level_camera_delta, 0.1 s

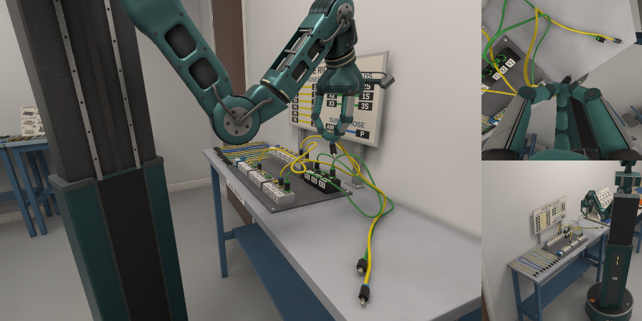R 206 126 557, -9 99 -5, -74 -11 -67, 0, tips 0 -10 152, 3 2 149, -8 5 150. Base. Camera 1230, -2 30 95, 100 6 0

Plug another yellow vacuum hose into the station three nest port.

R479500535516491502500t500514492i490494493m514492492 B500500500
